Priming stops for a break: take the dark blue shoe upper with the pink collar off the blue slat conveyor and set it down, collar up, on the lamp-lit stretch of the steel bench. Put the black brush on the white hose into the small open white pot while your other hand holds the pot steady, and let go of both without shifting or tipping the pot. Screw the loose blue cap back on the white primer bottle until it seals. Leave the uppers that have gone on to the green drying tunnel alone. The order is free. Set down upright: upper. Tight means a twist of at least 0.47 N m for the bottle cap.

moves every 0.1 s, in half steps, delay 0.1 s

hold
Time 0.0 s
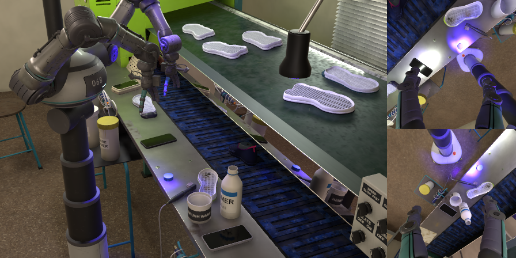C526 R465640572500600500539500592084t500450596i508549597m492549597e427571540 L480651633500600500461500408083t500550596i508451597m492451597e449569657

Rt500498499i500502499m500502499
Rt500491495i500509495m500509495
Rt500483489i500517489m500517489
Rt500480485i500521485m500521485
Rt500485487i500516487m500516487
hold
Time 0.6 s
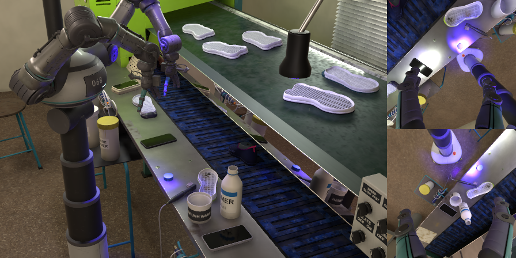C526 R465640572500600500539500592084t500435587i508564588m492564588e427571540 L480651633500600500461500408083t500550596i508451597m492451597e449569657

hold
hold
hold
R500502500i500503497m500503497 L500502500
R500508500e500510500 L500508500e500510500
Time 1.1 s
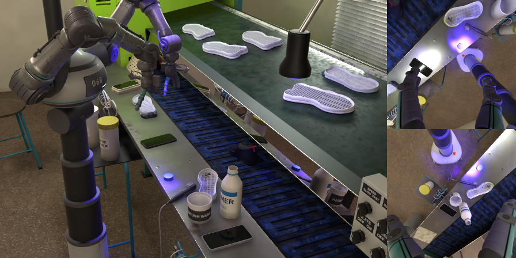C526 R465640572500600500539500592084t500427579i508570583m492570583e427571540 L480651633500600500461500408083t500550596i508451597m492451597e449569657

R500518500e500520500 L500518500e498520500
R498526500e498528500 L500526500e498528500
R498534500e500536500 L498534500e498536500
R500544500e500542500 L498544500e502542500
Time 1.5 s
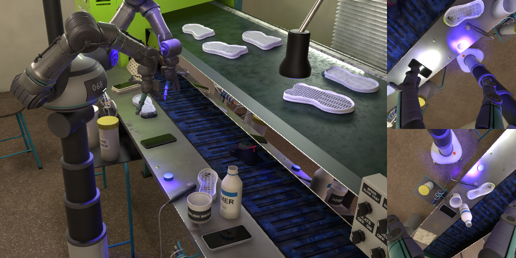C526 R465645572500600500539500592084t500427579i508573580m492573580e427575541 L480656633500600500461500408083t500550596i508451597m492451597e449573657

R500552500e502546502 L500552500e506546499
R500552500e502546502 L500552500e507546496
R500548498e502544500 L500548500e504544499
R500544498e500542500 L500542498e502542500
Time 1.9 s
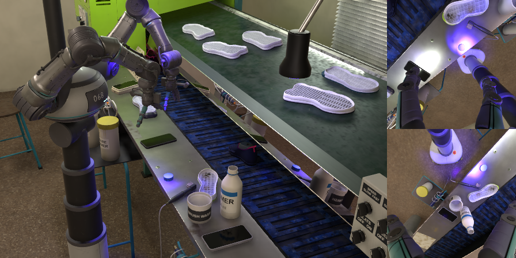C526 R466655572500600500539500592084t500427579i508573580m492573580e428584541 L480667633500600500461500408083t500550596i508451597m492451597e450582656

R500538500e500540500 L500538498e498540500
R500538500e500540500 L500540500e498540500
R500538500e500540498 L498540500e498540500
R498542500e500542500 L498540500e500542500
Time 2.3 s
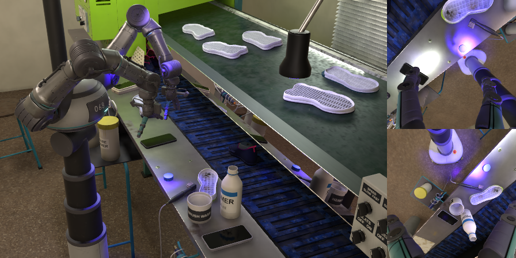C526 R466664572500600500539500592084t500427579i508573580m492573580e428593541 L480676633500600500461500408083t500550596i508451597m492451597e450591656

R498540500e500542500 L500540500e498542500
R500542500e500542500 L500542500e500544500
R500540500e500542500 L500540500e500542500
R500542500e500542500 L500542500e500542500
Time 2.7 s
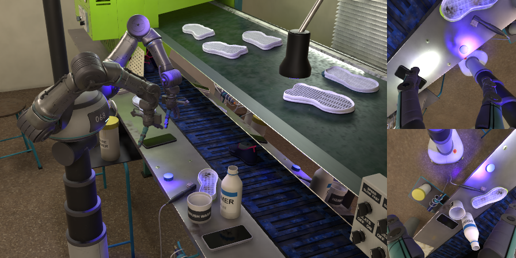C526 R466673572500600500539500592084t500427579i508573580m492573580e428602541 L480685633500600500461500408083t500550596i508451597m492451597e450600656

R500540500e500542500 L500540500e500542500
R500542500e500542500 L500542500e500542500
R500540500e498540500 L500540500e498542500
R498540498e498542500 L498540500e498542500
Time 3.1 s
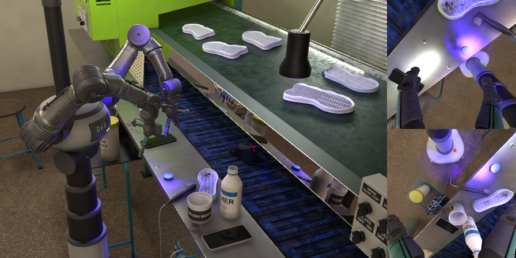C526 R466682572500600500539500592084t500427579i508573580m492573580e428611541 L480694633500600500461500408083t500550596i508451597m492451597e450609656

R498544498e500542498 L498544500e500542500
R500544500e502544500 L500544500e502542500
R500540500e500542500 L500540500e500542500
R500538500e498540500 L500538500e498542500
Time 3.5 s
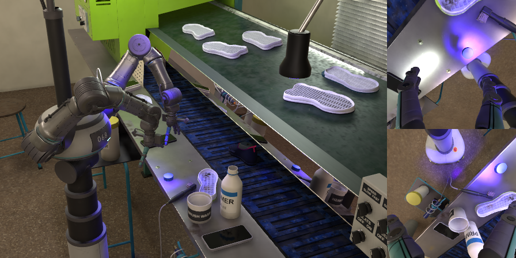C526 R466691572500600500539500592084t500427579i508573580m492573580e428620541 L480703633500600500461500408083t500550596i508451597m492451597e450618656

R500540500e500542500 L500540500e500542500
R500542500e500542500 L500542500e500542500
R500542500e500542500 L500542498e500542500
R498538500e498540498 L498536498e496542501
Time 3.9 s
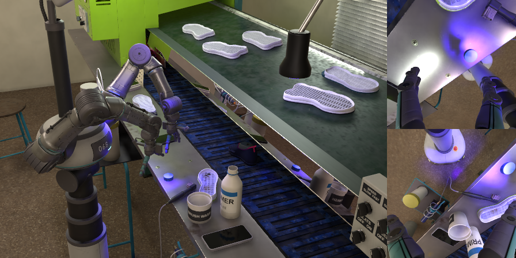C526 R466700572500600500539500592084t500427579i508573580m492573580e428629541 L480712633500600500461500408083t500550596i508451597m492451597e450627656

R498528500e495538497 L498528500e491538504
R500518500e498526498 L500520500e493528504
R500510500e500514500 L500510500e498514500
hold
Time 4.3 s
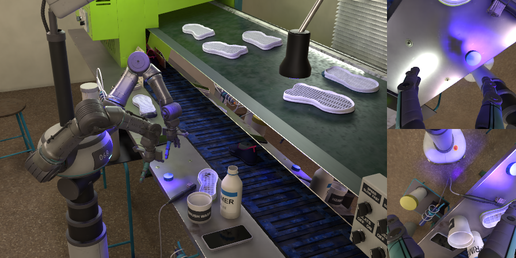C526 R465705572500600500539500592084t500427579i508573580m492573580e427637540 L480717633500600500461500408083t500550596i508451597m492451597e449635657

hold
R500500500500502500500 L500502498
R507498496501510496500t500503504i500496504m500496504 L497510486500492500500t500496500i500504500m500504500
R515496493504524487500t500507506i500493506m500493506 L494518471500484500500t500493500i500507500m500507500
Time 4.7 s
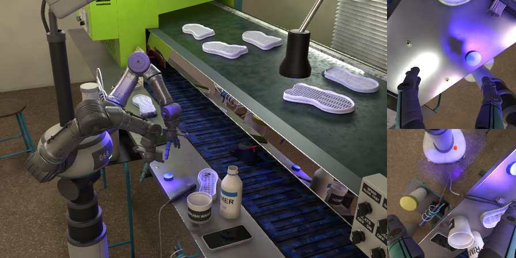C526 R466706572501600500540500592084t500427579i508573580m492573580e427637540 L480717632500600500462500408083t500550596i508451597m492451597e449635657

R527492484510546478500t500510508i500490508m500490508 L490528451500474500500t500490500i500510500m500510500
R540486478516564470500t500510508i500489508m500489508 L486534440500468500500t500489500i500510500m500510500
R550482474522576465500t500508506i500495503m500495503 L487530447500472500500i500504500m500504500
R552482473527580464500t500506505i500496503m500496503 L491520465500482500500t500491501i500508501m500508501
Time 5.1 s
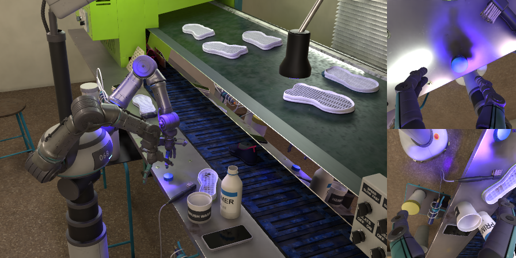C526 R473703568519598505569483570084t500438588i508562589m492562589e424634541 L478723622500600500480500402065t500538596i508462597m492462597e455634646

R554482475536578464500t500500501i500496503m500496503 L495510483t500506500i500501500m500501500
R554484475542576465500t500502501i500499501m500499501 L497504495500496500500t500504499i500503499m500503499
R555488477549574468500i500497502m500497502 Lt500500499i500501499m500501499
R555494479553572469500 Lt500495499
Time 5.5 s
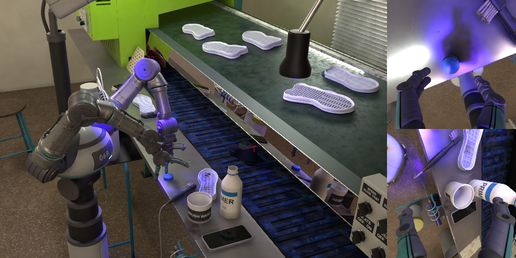C526 R485700563548587511586451514084t500441591i508559591m492559591e420631543 L477726619500600500487500401062t500539596i508466597m492466597e458634639

R556500483559568470500 Lt500487500i500509500m500509500
R556504487564564471500 Lt500473496i500521498m500521498
R560510492568558472500 Lt500500501i500501500m500501500
R560514496572552471500 Lt500509500i500492500m500492500
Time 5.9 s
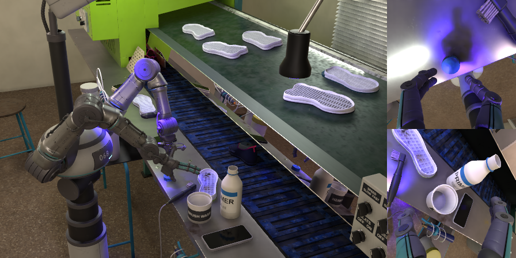C526 R497700560572568517565443450084t500443591i508557592m492557592e424634544 L477726619500600500487500401031t500520595i508478596m492478596e458634639

R560518496576548473500
R559518498576542475500
R553516500571532478500
R544514497562524482500
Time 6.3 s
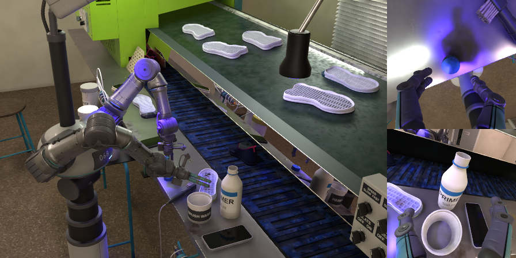C526 R510703559588542520533474409084t500443591i508557592m492557592e434646535 L477726619500600500487500401055t500533596i508467597m492467597e458634639

R530510496544516487500e521554471
R518506498527508491500e511534485
R509502502513504495500
hold
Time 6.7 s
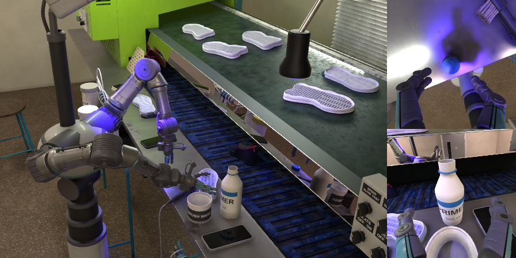C526 R516705559594528521522499402084t500443591i508557592m492557592e439658528 L477726619500600500487500401056t500534596i508467597m492467597e458634639

hold
hold
hold
R507502503i500498501m500498501 L500508500t500497500i500502500m500502500
R515506505t500504503i500495503m500495503 L500518500t500495500i500503500m500503500
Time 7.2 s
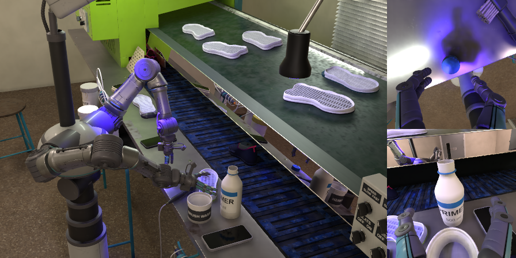C526 R516705559594528521521500402084t500443591i508557592m492557592e439658527 L477726619500600500487500401056t500534596i508467597m492467597e458634639

R528512509i500495503m500495503 L502534502t500488499i500509500m500509500
R541514512t500504503i500495503m500495503 L500546502t500498500i500503500m500503500
R548518515t500504503i500495503m500495503 L500546500t500498500i500504500m500504500
R550520515t500504502i500495502m500495502 L500538500t500497500i500505500m500505500
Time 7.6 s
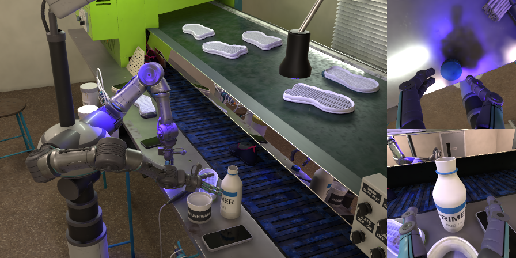C526 R522707561594528521522500402084t500446594i508552595m492552595e441663531 L477732619500600500487500401042t500526596i508472597m492472597e463638634

R547518513t500506502i500494501m500494501 L500524502t500492500i500509500m500509500
R539514513t500506500i500495500m500495500 Lt500490500i500511500m500511500
R524508507t500504500i500496500m500496500 Lt500495500i500503500m500503500
R511504504t500503500i500496500m500496500 Lt500481493i500513496m500514496
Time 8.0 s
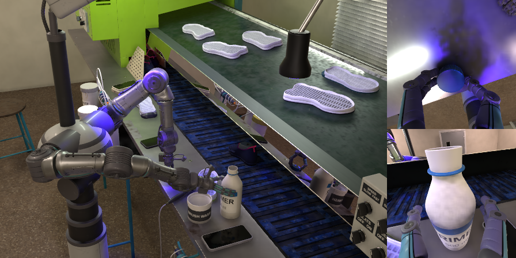C526 R532711564594528521522500402082t500452596i508545597m492545597e445675538 L478738619500600500486500401033t500522596i508479597m492478597e467641628

Rt500504500i500496500m500496500 Lt500467482i500524490m500525490
Rt500504500i500496500m500496500 Lt500463474i500530485m500532484
Rt500504500i500496500m500496500 Lt500465475
Rt500503500i500496500m500496500 Lt500464474i500532484m500534483
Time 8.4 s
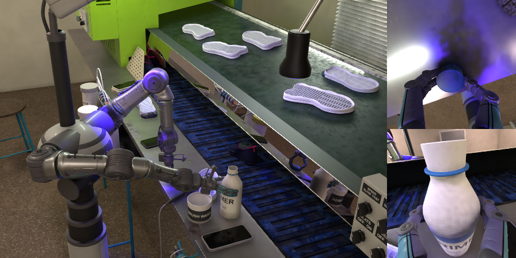C526 R534712564594528521522500402072t500457596i508540597m492540597e445677540 L477738619500600500487500401029t500519595i508480596m492479597e467641629

Rt500503500i500501500m500496500 Lt500465475
Rt500503500m500501500
Rt500516501i500486501m500488501
Rt500533496i500471498m500472498
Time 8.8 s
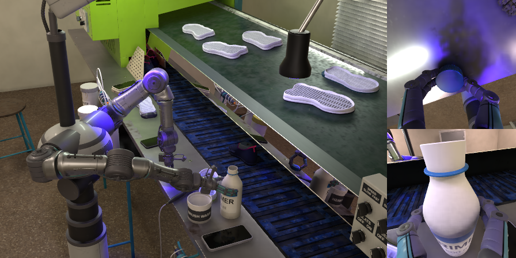C526 R534712564594528521522500402069t500460596i508540597m492539597e445677540 L477738619500600500486500401029t500519595i508480596m492478597e467641629

Rt500544487i500460493m500459492
Rt500543486
Rt500544484i500462491m500461490
Ri500462491m500461490
